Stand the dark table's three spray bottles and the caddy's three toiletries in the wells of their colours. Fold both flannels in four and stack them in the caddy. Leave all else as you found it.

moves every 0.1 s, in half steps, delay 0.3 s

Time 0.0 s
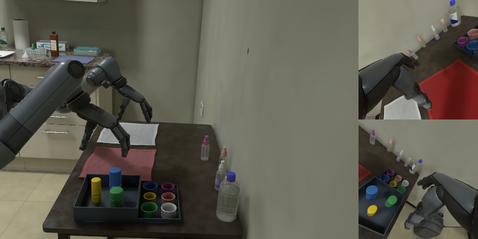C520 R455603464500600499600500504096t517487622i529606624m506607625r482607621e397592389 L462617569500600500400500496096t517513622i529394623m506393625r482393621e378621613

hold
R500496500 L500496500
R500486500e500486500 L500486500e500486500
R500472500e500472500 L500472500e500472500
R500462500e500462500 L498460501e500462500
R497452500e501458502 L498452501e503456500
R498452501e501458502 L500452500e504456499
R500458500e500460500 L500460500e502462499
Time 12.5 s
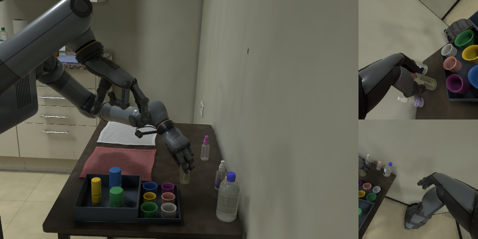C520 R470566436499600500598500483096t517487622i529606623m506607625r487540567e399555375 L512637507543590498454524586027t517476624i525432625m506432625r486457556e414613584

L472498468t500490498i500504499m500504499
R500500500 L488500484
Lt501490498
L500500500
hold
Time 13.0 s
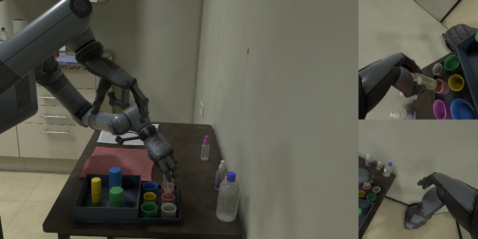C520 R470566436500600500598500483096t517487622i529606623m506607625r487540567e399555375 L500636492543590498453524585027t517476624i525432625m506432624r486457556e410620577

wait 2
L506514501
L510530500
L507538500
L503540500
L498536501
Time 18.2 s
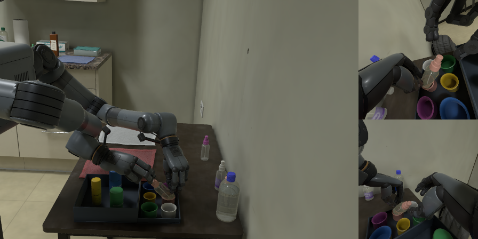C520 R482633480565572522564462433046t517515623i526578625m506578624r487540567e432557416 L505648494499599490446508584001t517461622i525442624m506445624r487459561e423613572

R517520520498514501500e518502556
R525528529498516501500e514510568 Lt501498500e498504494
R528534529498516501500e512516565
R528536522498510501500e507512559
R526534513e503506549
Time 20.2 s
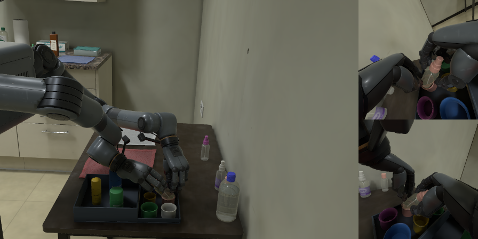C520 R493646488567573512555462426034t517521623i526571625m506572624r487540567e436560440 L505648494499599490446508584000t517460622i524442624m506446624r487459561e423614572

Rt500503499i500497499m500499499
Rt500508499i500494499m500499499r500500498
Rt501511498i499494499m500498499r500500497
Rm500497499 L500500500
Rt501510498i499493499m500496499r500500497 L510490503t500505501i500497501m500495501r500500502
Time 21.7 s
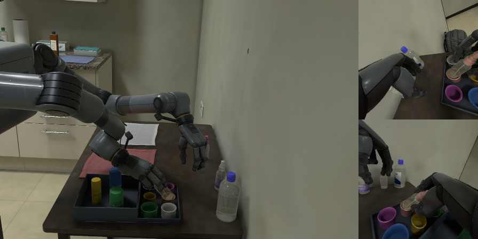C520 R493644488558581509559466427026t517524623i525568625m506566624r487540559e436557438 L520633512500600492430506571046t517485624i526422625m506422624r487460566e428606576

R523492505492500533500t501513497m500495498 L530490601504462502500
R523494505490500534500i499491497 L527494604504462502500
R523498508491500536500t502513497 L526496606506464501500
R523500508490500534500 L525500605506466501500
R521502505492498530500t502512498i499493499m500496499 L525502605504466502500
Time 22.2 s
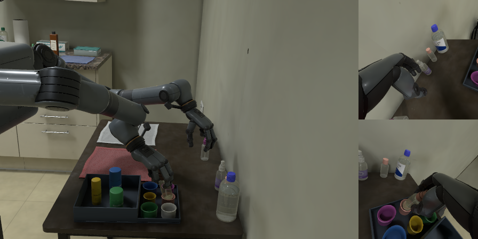C520 R498642489528596502568481429026t516524623i525568625m506565624r486543556e436554438 L528628539501600495409503542046t517485624i526422625m506422624r487460566e426603584

R512502504496498518500t502511498m500497499 L525504600504468502500
Rt502509498i499494498m500498499 L524504596504470499500
L515504573503478500500
Rt501509498 L508502546503486500500
L505500521502492499500
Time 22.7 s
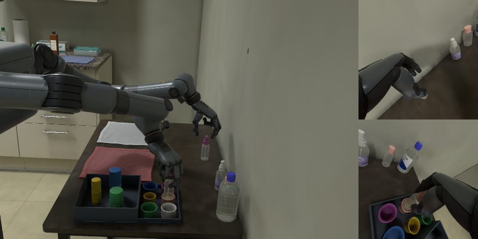C520 R502642490500600494571496430026t517524624i525568625m506565624r486543556e435559445 L535628569499600499400500510046t517485624i526422625m506422624r487460566e425600588

hold
hold
hold
R499508498
R499516498
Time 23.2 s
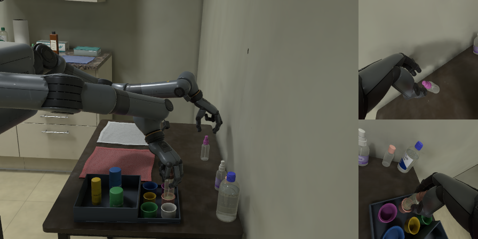C520 R502642490500600494572495430026t517524623i525568624m506565624r486543556e435559445 L538629580500600500400500497046t517485624i526422625m506422624r487460566e426598588

R499520498
R499518498
R500512500
hold
hold
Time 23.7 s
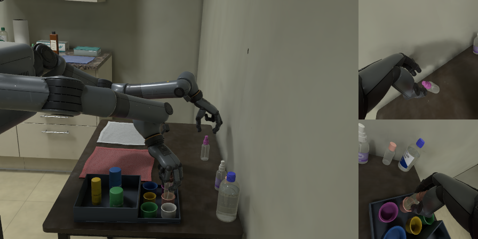C520 R502645490500600494572495430026t517524623i525568624m506565624r486543556e435561445 L538629580500600500400500497046t517485624i526422625m506422624r487460566e426598588

hold
Rt500505500i500497500m500499500 L500510503
Rt500499500i500499500m500499500 L499524506
Ri500501500m500501500 L498544504
Rt500499500i500502500m500502500 L498558501
R499498498t500499500i500503500m500503500 L500566500
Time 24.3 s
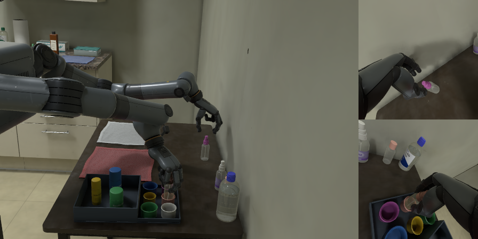C520 R502646490501600494572495430027t517524623i525568625m506565624r486543556e435562446 L538630580500600500400500497046t517485624i526422625m506422624r487460566e426599588

R499494498t500498500i500503500m500503500 L500562500
R500480500t500494500i501507500m500509500r500499504 L499548498
R500464497t500495500r500497506 L499530498
R503438483501496502500r500498507 L500514500
R507418468501490502500m500503500r500499506
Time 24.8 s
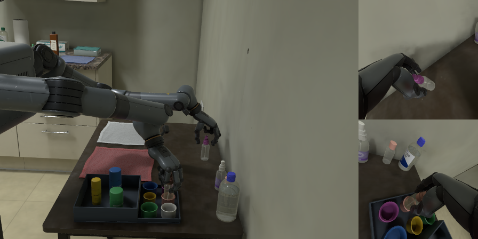C520 R502646490501600494572495430031t517522624i526571625m506568624r486543556e435561445 L538643581499600500400499497046t517485624i526422625m506422624r487460566e424603586

R512418445501484502500r500500504 L499498498
R516434422503478500500r500500503
R520452407503474500500
R523466401503472500500
R524472399503472500500
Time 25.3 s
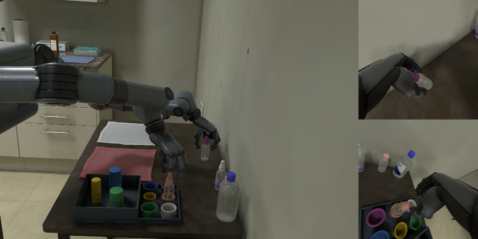C520 R504629483500600495576496435044t517517624i526577625m506577624r487541565e435549434 L538649581500600500400500497046t517485624i526422625m506422624r487460566e424604585

R524474399501472502500
R523474398501472502500
R521474399504472502500
R523474401504472502500
R522476406503474500500
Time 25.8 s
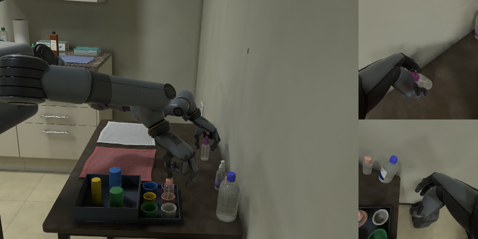C520 R509620459501600497589498455044t517516624i526577625m506577624r487541566e427542408 L538649581500600500400500497046t517485624i526422625m506422624r487460566e424604585

R516482430502480499500
R510488456502488499500
R505494479500494500500
hold
hold
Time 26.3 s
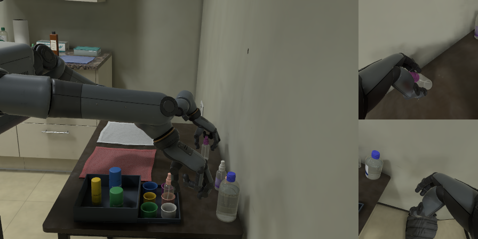C520 R515613432500600500598500479044t517516624i526577625m506577624r487541566e416543391 L538649581500600500400500497046t517485624i526422625m506422624r487460566e424604585

hold
hold
hold
R500500503
hold
hold
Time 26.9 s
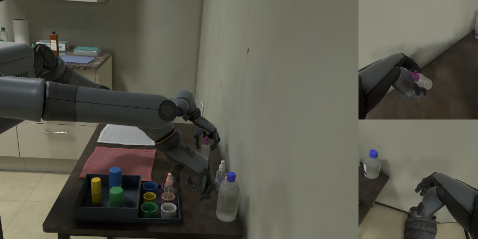C520 R516612428500600500599500483044t517516624i526577625m506577624r487541566e415544390 L538649581500600500400500497046t517485624i526422625m506422624r487460566e424604585

hold
L500502500t500493500i500505500m500505500
hold
Lt500493500i500505500m500505500
Lt500495500i500505500m500505500
Lt500495500i500505500m500505500
Lt500496500i500505500m500505500
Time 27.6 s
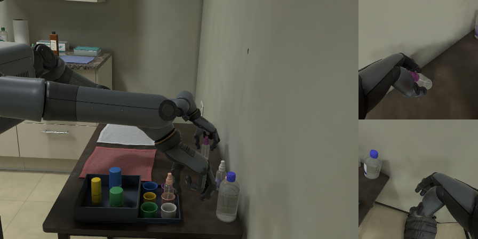C520 R516612429500600500599500483044t517516624i526577625m506577624r487541566e416544390 L538649581500600500400500497039t517481624i526425625m506425624r487460566e424604585

Lt500495500i499505500m500505500
Lt500501500i500500499m500505500
Lt500499499i500502499m500501500
L499496498t501493498i500504499m500501499
L494488492t501487497i500506499m500502498r500500497
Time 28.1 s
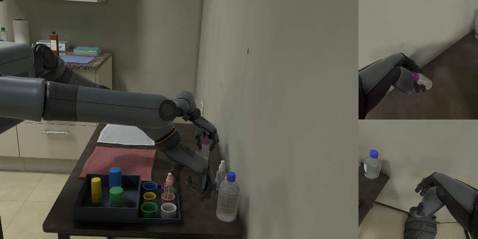C520 R516612429500600500599500483044t517516624i526577625m506577624r487541566e416544390 L538649581500600500400500497028t517476624i526431625m506432625r487460566e424604585

L489478481
L477472457t501490498m500504499r500500497
L466472431r500500497
L458478417500498500500t501490498i499506499r500500497
L456480411t501488498i499507499m500505499e480520497
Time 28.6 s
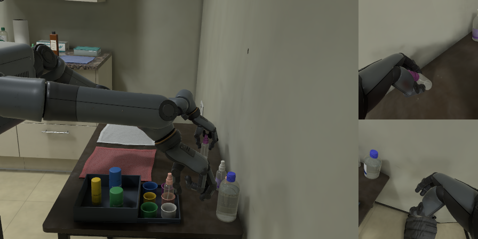C520 R516612429500600500599500483044t517516624i526577625m506577624r487541566e416544390 L537647579500600500400500497026t517474623i526431625m506432624r487460564e423604586

L456484411t501487497m500506498r500500497
L455488412i499508498
L453492410r500499497
L453492410500498500500t502487497
L455492409
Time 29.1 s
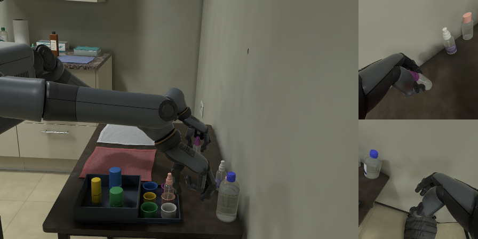C520 R516612429500600500599500483044t517516624i526577625m506577624r487541566e416544390 L526641557500600500400500496025t516474624i525431625m506433625r487460560e417610585

L455492409r500499499
L456492411
L456490411498498501500e507512468
L456490414
L458492420
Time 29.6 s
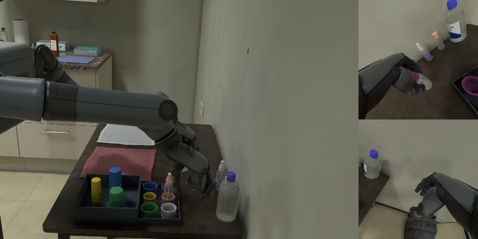C520 R516612429500600500599500483044t517516624i526577625m506577624r487541566e416544390 L514639534501600501400501495025t517474624i525432625m506433624r487459557e415616578

L470496440
L483496463500500500500
L491498484
L497500495
hold
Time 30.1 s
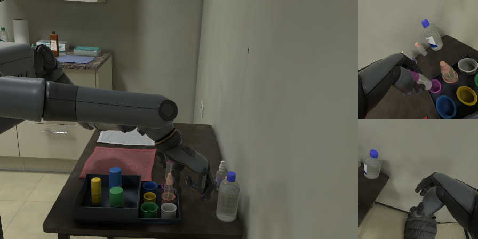C520 R516612429500600500599500483044t517516624i526577625m506577624r487541566e416544390 L502637510500600500400500494025t517474624i525432625m506433624r487458557e417620569

hold
L498514501497500500500
L497528500496500498500
L497536500
L497536500499500498500
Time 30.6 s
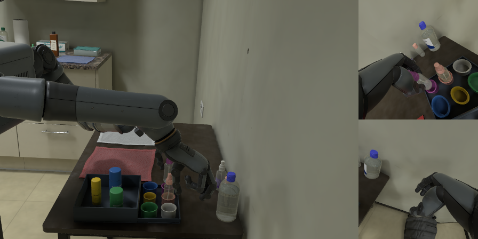C520 R516612429500600500599500483044t517516624i526577625m506577624r487541566e416544390 L501636508500600500400500494025t517474624i525432625m506433624r487458557e417620568

L500536500
L500530500
L500516500
hold
hold
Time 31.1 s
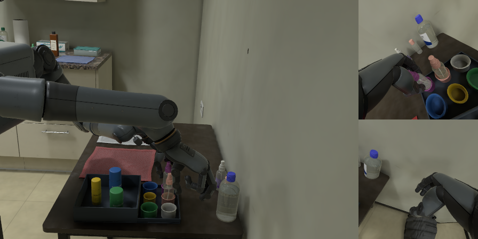C520 R516612429500600500599500483044t517516624i526577625m506577624r487541566e416544390 L501646508502600498400501494025t517474624i525432625m506433624r487458557e413622569

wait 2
Lt501493498i500504499m500503499
L498498501t499500500i500501500m500501500
Lt500501500i500499500m500499500
L500498500t500501500i500498500m500498500
Lt500501500i500497500m500497500
L500494500t500502500i500497500m500497500
L500482500t500508500i501492500m500492500r500501504
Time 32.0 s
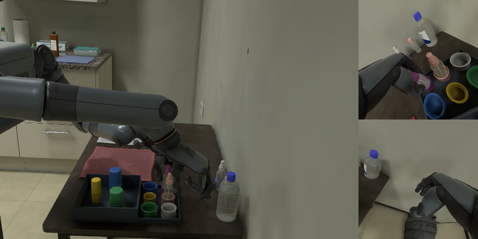C520 R516612429500600500599500483044t517516624i526577625m506577624r487541566e416544390 L501647508502600498400501494027t516476624i526431625m506433624r487458557e412622569

L500466500t500510500i501491500m500490500r500501505
L501440502r500501507e523486501
L510420503r500500506e532480500
L534430510501502494500i500499500r500500505e535478497
L559456517500502490500e533476501
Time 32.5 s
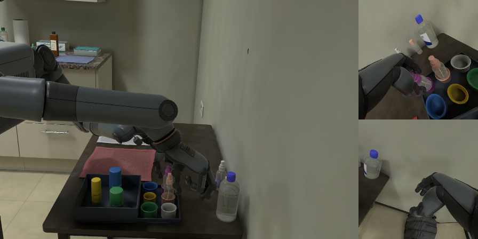C520 R516612429500600500599500483044t517516624i526577625m506577624r487541566e416544390 L501645508502600498400502494038t516480624i526425625m506426625r487459559e414622568

L580478526501502487500
L592492533502502486500
L595498533503502483500
L596498532502502482500
L594498532503502483500
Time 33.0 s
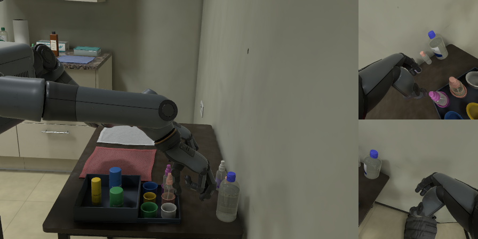C520 R516612429500600500599500483044t517516624i526577625m506577624r487541566e416544390 L513628511508600498400508495050t516487624i527420625m506420625r487459566e423616568

L587498529501502484500
L567500521501500487500
L542500514500500490500
L519500506
hold
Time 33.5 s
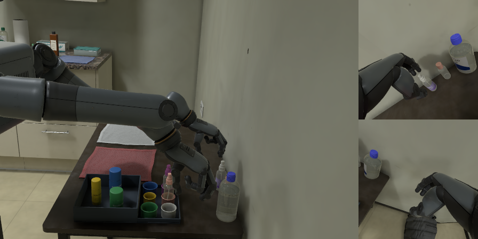C520 R516612429500600500599500483044t517516624i526577625m506577624r487541566e416544390 L539628520522598500402522497050t516487624i527420625m506420625r487459567e431609567

hold
hold
hold
hold
L506510501
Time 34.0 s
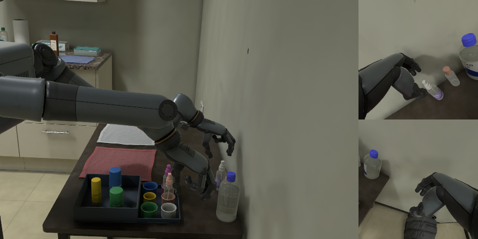C520 R516612429500600500599500483044t517516624i526577625m506577624r487541566e416544390 L545628522526597500403526497050t516487624i527420625m506420625r487459567e432607565

L512524504
L512544504502500499500
L510562503
L504570502e493510493
L500566500e494510495
L500550500
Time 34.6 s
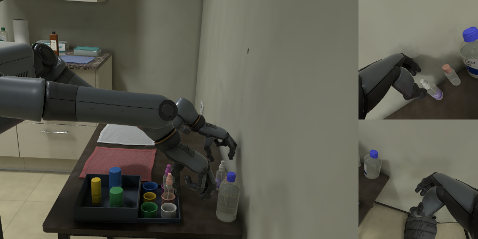C520 R516612429500600500599500483044t517516624i526577625m506577624r487541566e416544390 L547633523526597501403526497050t516487624i527420625m506420625r487459567e432608564

L499534498
L500516500
L498506501
hold
hold
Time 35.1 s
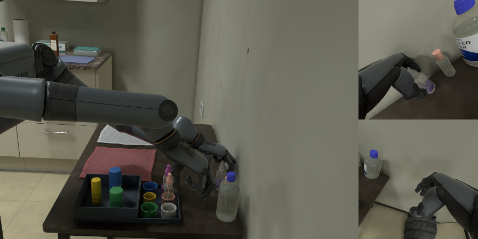C520 R516612429500600500599500483044t517516624i526577625m506577624r487541566e416544390 L548649523526597501404526497050t516487624i527420625m506420625r487459567e431610562

hold
hold
hold
L501498502
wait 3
L500500500t501494500i500505500m500505500
L500502500
L502502499i500505500m500505500
L503500500t500496500i499505500m500505500
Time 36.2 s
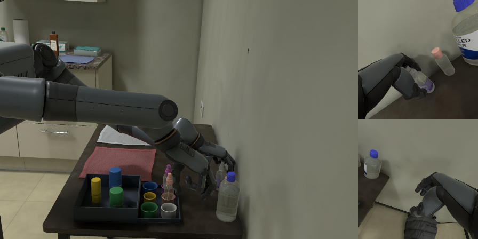C520 R516612429500600500599500483044t517516624i526577625m506577624r487541566e416544390 L548649523526597501404526497050t516487624i527420625m506420625r487459567e431611562

Lt500496500i499505500m500505500
Lt500496500i499506500m500505500
Lt500496500i499506500m500505500
Lt500500499i500501500m500505500
Lm500505500
